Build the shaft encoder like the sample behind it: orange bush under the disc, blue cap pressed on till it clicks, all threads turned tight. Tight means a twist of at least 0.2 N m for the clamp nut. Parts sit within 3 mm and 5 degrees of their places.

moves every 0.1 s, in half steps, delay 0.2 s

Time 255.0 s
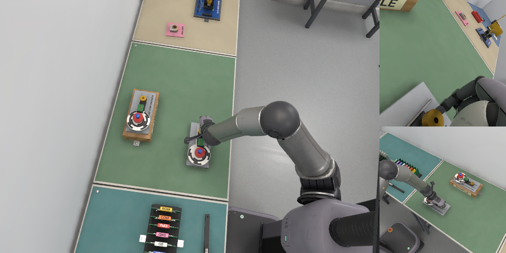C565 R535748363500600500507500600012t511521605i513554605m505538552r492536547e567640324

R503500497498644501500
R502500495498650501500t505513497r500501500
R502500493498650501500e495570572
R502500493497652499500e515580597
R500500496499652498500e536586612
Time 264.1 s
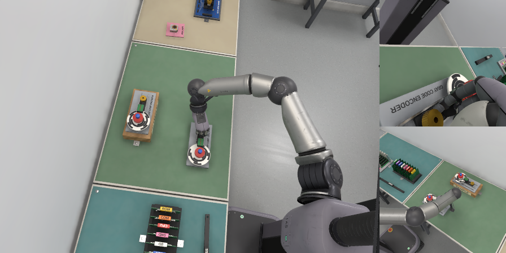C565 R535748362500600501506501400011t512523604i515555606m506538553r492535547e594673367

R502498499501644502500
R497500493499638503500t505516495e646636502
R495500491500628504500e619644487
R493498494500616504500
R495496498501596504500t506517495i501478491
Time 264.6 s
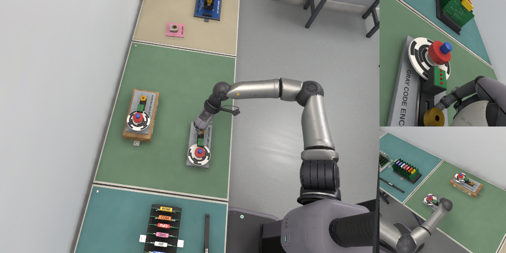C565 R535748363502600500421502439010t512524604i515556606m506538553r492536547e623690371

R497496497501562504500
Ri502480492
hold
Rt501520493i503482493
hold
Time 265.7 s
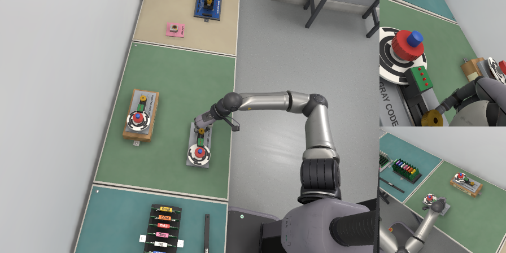C565 R535748362500600500406500466013t515521605i512556605m506537553r492536547e628697369

R500496504501370502500t500496500i500504500m500500501r500500501e372368506
R497492503499362503500t499497500i500504500m500499505r500499504
R493494494497354503500t498499500m500500505r500499504
R492496490494350502500m500500505r500499505
R494498489494348502500m500500505r500499504
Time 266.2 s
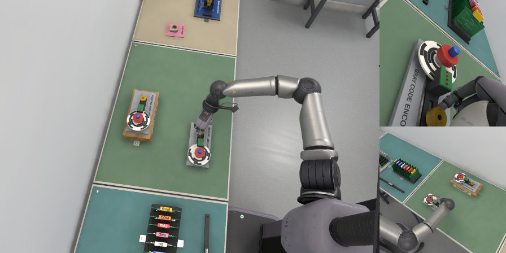C565 R536748364502600502461503408020t514517605i512563606m506537556r492535550e605675370

R496498491496350500500r500499504
R500498494496350500500
R500498496497350499500m500500501
R501498497499350498500
R502496499499350498500
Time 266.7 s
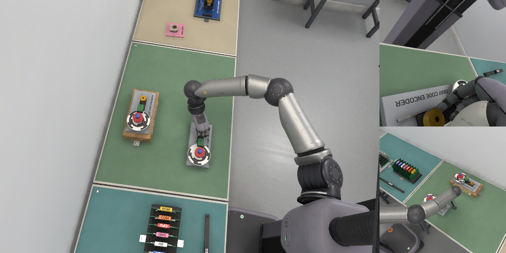C565 R535748363500600501559501419020t513517605i512562605m506537562r492534555e581673362

R500496500499350498500
R500496500500350500500
R500498500500350500500
R499498498500350500500
R499496498500350500500
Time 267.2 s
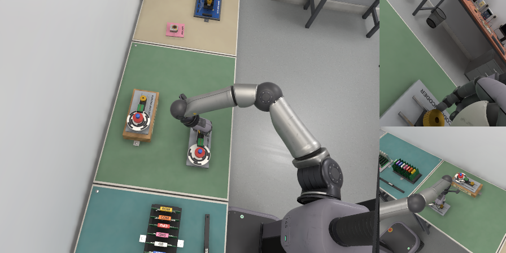C565 R535748363500600500600500509020t513517605i512562605m506537562r492534556e576668357

R499496498502350499500
R499496498502350499500
R499498496502350499500
R499498496500350500500
R500498494500350500500e611500539
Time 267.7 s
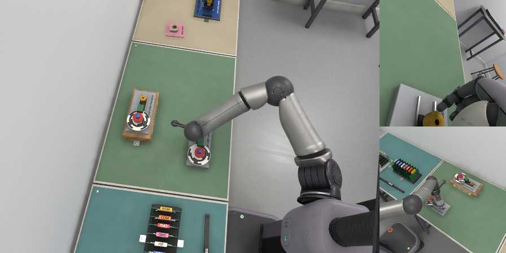C565 R535748363500600500544500590020t513517605i512562605m506537562r492534556e586662361

R500498494500350500500
R499498492502350499500
R496500491503350501500e602484508
R496500491503360501500e549436477
R500498494503378501500e501408457
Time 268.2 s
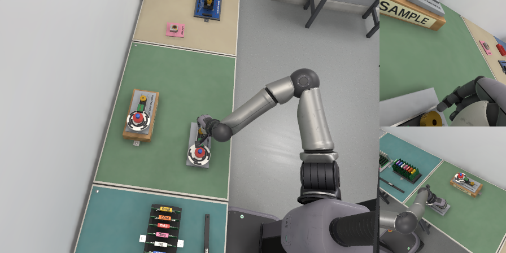C565 R535748363500600499446501584020t513517605i512562605m506537562r492534556e609663367

R503496497500412500500
R506496498499448498500
hold
hold
hold
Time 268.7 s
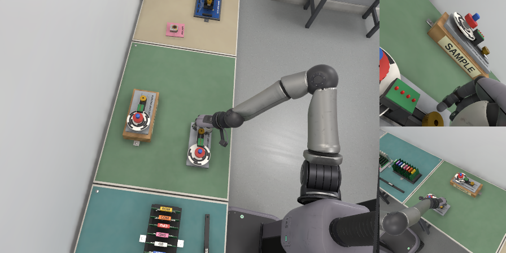C565 R534748362500600501405500532020t513517605i512562605m506537562r492534556e608650361

hold
Rt499501500i500499500
Rt499506500i500494500
R499500498500506500500t500506500
R499500498500524500500t500505500i500494500
R499500498500550500500t500500499i500494500
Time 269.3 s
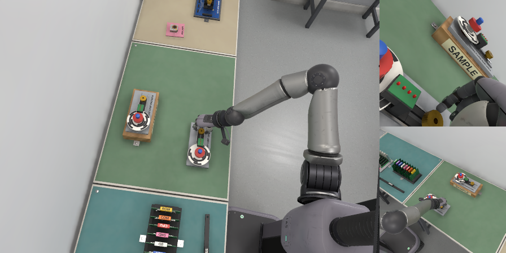C565 R535748363500600500405500530014t512520605i512557606m506537562r492534556e608650361

R499500498500584500500t500501500i500497500
R500500500500614500500t501509498i501492498r500500499
R500498500500634500500t503518495i503486495m500500497r500500497
R502498499503644501500t503523493i503481493
R502498499503646501500t504522493
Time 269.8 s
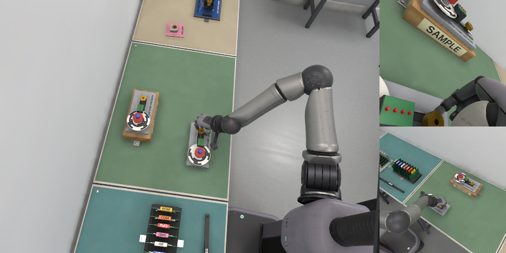C565 R534748363500600499436501577012t511521605i513554605m506537561r492534554e603654363

R501498497502648499500m500500497r500500498
R501498497502648499500i503483493r500500498
R500498496502648499500m500500497r500500498
R500498496502648499500
R500496496500648500500i503483494m500500498r500500498
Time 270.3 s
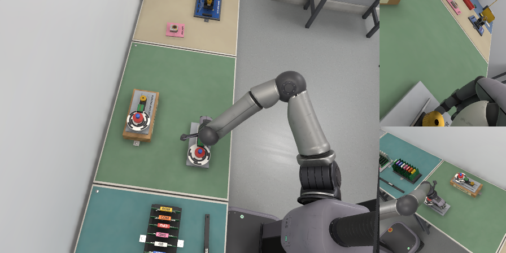C565 R535748363500600500531500595011t511521604i513553605m506537557r492534551e583657357

R500496496500648500500
R500496496500648500500t505521493m500500498r500501498
R499498496500648500500
R499498496500648500500
R499498496500648500500t505520494i503481493m500501499r500501499
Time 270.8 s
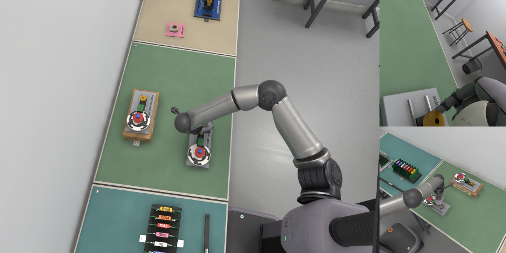C565 R535748363500600500597500523011t511523604i513555605m506537554r492534548e574664354

R499496498500648500500
R499496498500648500500
R499498498500648500500e566524545
R499498498500648500500e587528555
R499496498500648500500
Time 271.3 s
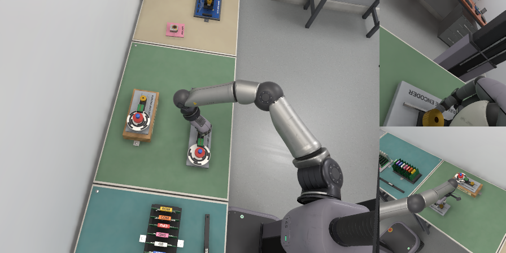C565 R535748362500600500571500430011t513523604i513555606m506538553r492535547e579671360

R500496500500648500500
R500496500500650500500e637524544
R502498499500650500500t502518494r500501499
R502498499501648502500
R500498496499644503500
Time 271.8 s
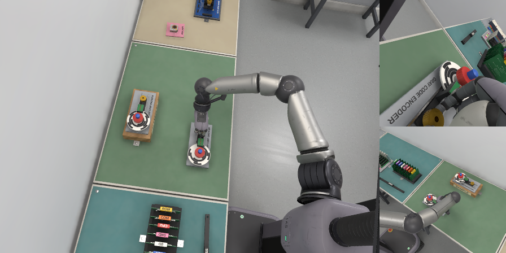C565 R535748363501600501478502403010t513524604i513557606m506538553r492536547e602675370

R495500493500638504500t503515495e639642494
R493498492498626505500t503513496i503476492e602632482
R492496495500610506500
R495496498502580506500
Rt503517494
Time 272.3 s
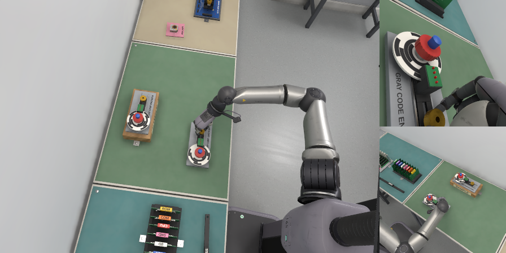C565 R535748362502600499409501458010t513524604i513556606m506538553r492536547e628696370

R497496499
hold
R497496499500502500500
hold
Rt502517495i502483494
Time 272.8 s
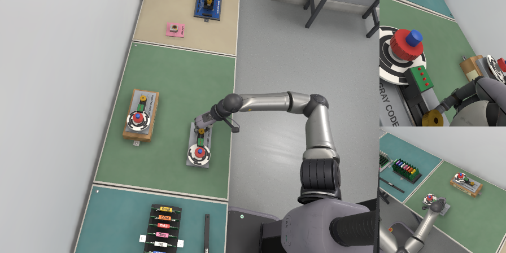C565 R535748362500600500403500477011t514522604i513554605m506538553r492536547e631699368

R499498498500488500500t501507498i501493498
R499500498500470500500t500499500i500501500
R501500497500436500500t500498500i501502500
R501502497499404498500t499497500i500503500
R502500499500380500500t499497500i500503500
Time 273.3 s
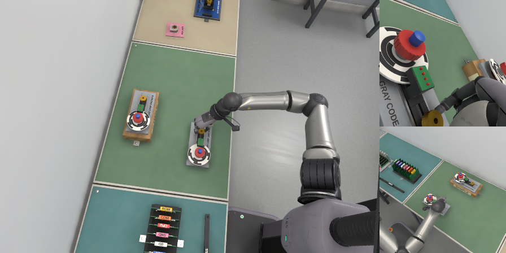C565 R535748362500600500407500463014t514520604i513557606m506538553r492536547e629697369

R500496504501368502500t499496500i500505500m500499503r500499503e372370508
R497492503500362504500t500498500m500500505r500499504
R494494496497356503500t500499500i500501500m500500505r500499505
R494496489494350502500t499500500i499499499m499500505r500499505
R494496489494348502500m499499504r500499504
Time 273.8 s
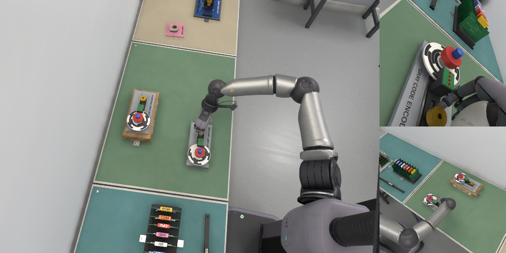C565 R536748364501600502468502405021t513517604i513563606m506537557r492535550e606676370

R496498491496348501500m500499503r500499503
R497498493497350499500m500500502
R500498496497350499500
R501498497499350498500
R501498497499350498500
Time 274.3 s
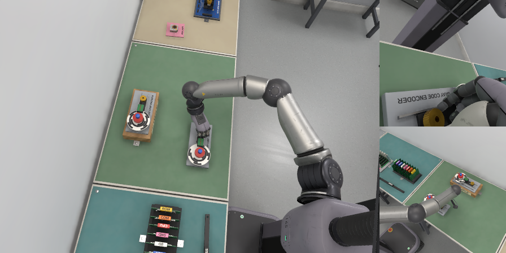C565 R535748363500600501566501424020t512517604i512562605m505537562r492534555e582673362

R500496500500350500500
R500496500500350500500
R500496500499350498500
R499496498501350497500e516458496
R499498498502350499500
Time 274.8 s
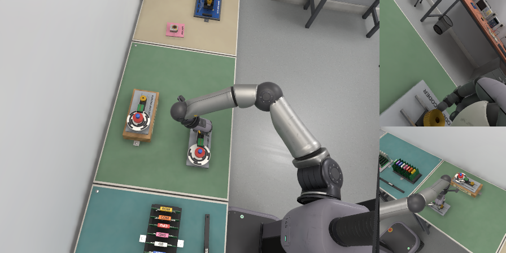C565 R535748363499600500598501517020t512517604i512562605m505537562r492534555e576669357

R499498498500350500500
R499498498500350500500
R499498496500350500500
R500498496500350500500
R500498494500350500500
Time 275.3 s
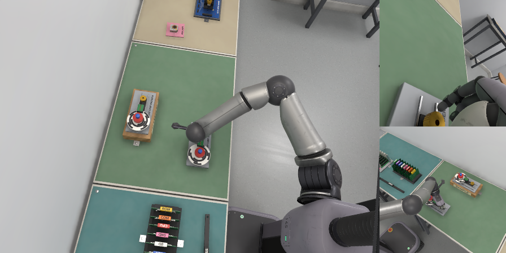C565 R535748363500600500536500593020t512517604i512562605m505537562r492534555e585662360

R500498494500350500500
R500498494502350499500
R496498491503350501500e607490511
R496500491503360501500e552440480
R499498492503376501500e504408460
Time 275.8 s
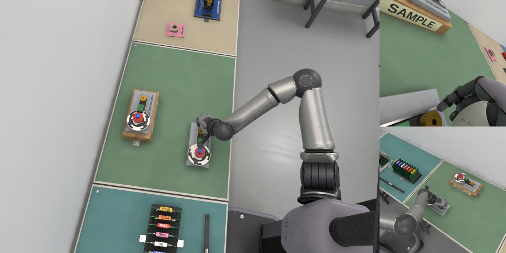C565 R535748363501600499439501579020t512517604i512562605m505537562r492534555e608663367

R503496497500408500500e482418458
R506496498500444500500
hold
hold
hold
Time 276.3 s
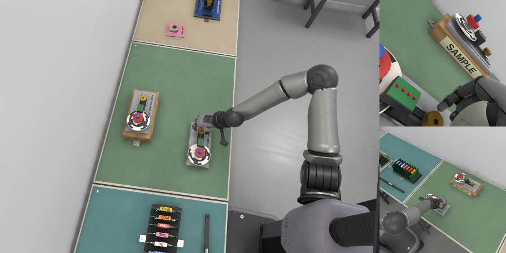C565 R534748363500600501405500531020t512517604i512562605m505537562r492534555e609650361

hold
hold
hold
R499500498
R497500499
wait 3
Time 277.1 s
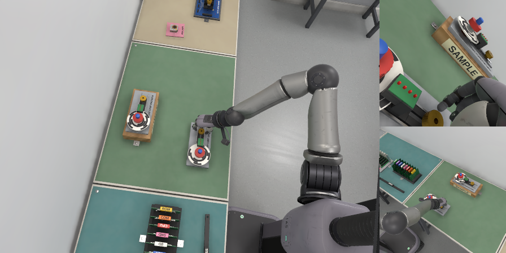C565 R534748363500600500405500530020t512517604i512562605m505537562r492534555e608650361

hold
R499498498500502500500t500505500i500496500
R501498497500506500500
R501498497500524500500t500505500
R499498498500548500500t500499500i500496500
R497500499500584500500
R497500499500614500500i500496501
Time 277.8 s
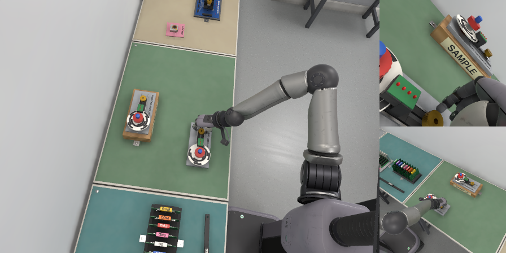C565 R534748363500600500407500536015t512520605i512559605m505537562r492534555e608651362

R500500500500634500500i500496500
R502498499500644500500i501495500
R504498499502646499500i501494500
R503498497502648499500i500497500
R502498495502648499500t501509499i500494498
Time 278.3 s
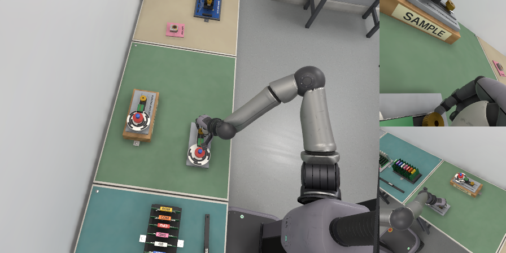C565 R534748363500600499462501592015t512517605i513553606m505537562r492534555e595655361

R503498492502648499500t502517496i502487495m500500497r500500498
R503500492500648500500t502522494i503482492
R503498492500648500500t502520494r500500497
R503498492500648500500t502520494i504480492m500500497
R503498490500646500500r500500498
